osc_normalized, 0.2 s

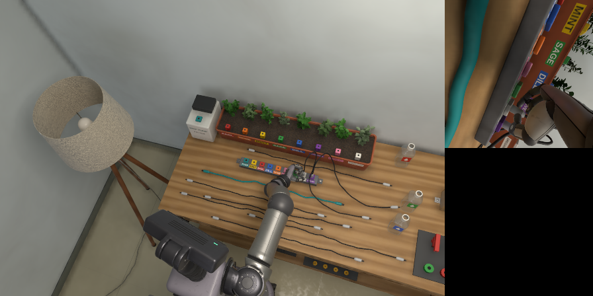R 631 -214 844, 32 -82 -47, 94 35 4, 5, tips 10 27 88, 15 53 92, 5 38 53, -8 37 47. Base. Camera -33 -305 2460, 38 27 -89, 33 -93 -15

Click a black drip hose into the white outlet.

[-0.073, 0.189, 0.095, 0.097, 0.027, -0.015, 0.60, 0.015, -0.022, 0.007, -0.003, 0.023, 0.000, 0.000, 0.002, 0.026, 0.000, -0.004, 0.020, 0.000, 0.000, 0.000]
